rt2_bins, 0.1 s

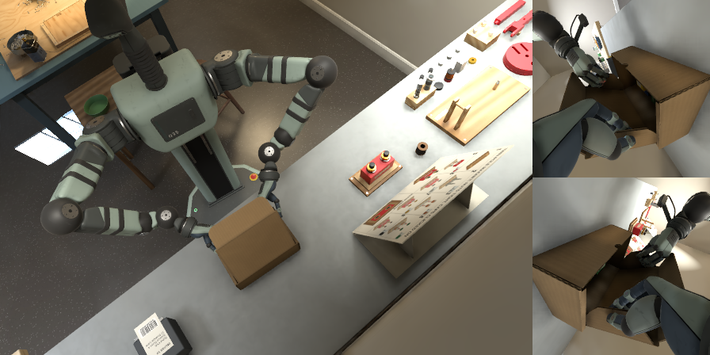R 500 -81 119, 87 -1 -49, 6 100 8, 0, tips 12 27 104, 18 38 104, 4 41 103, -10 52 102. L 492 111 123, 86 10 -50, -16 98 -9, 0, tips 12 -27 103, 17 -37 104, 4 -41 103, -11 -50 101. Base. Camera 903 20 1170, -46 11 -88, 49 86 -15

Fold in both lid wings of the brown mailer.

0 128 127 128 127 128 130 255 128 124 129 129 131 130 128 128 128 128 128 128 128 128 128 128 128 128 255 128 128 128 128 128 128 128 128 128 128 128 128 128 128 128
